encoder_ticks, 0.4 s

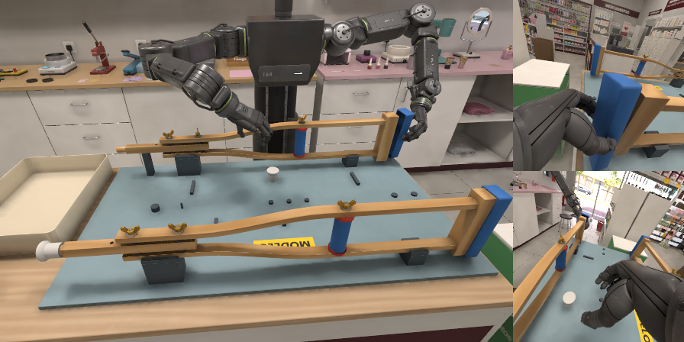R joints 89 46 -89 83 128 -73 -36, 507 -141 203, -36 10 -93, 26 97 0, 50, tips 13 8 104, 18 71 105, 3 71 105, -10 71 102, -22 69 93. L joints 33 106 -74 117 17 19 121, 381 359 120, 11 -77 -63, -98 -19 5, 40, tips 16 -10 105, 20 -63 106, 5 -62 106, -9 -36 47, -19 -35 42. Torso joints 789. Base. Camera 1205 -183 551, -83 6 -55, 8 100 -1
3057,2566,1035,2991,3509,1221,1634,50,13,8,104,18,71,105,3,71,105,-10,71,102,-22,69,93,2428,3255,1202,3378,2236,2268,3427,40,16,-10,105,20,-63,106,5,-62,106,-9,-36,47,-19,-35,42,789,0,0,2048

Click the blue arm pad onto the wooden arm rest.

3056,2566,1035,2991,3509,1221,1634,50,13,8,104,18,71,105,3,71,105,-10,71,102,-23,72,92,2421,3259,1209,3383,2232,2260,3435,24,19,-66,76,17,-34,95,4,-34,92,-9,-37,47,-19,-35,43,789,0,0,2048
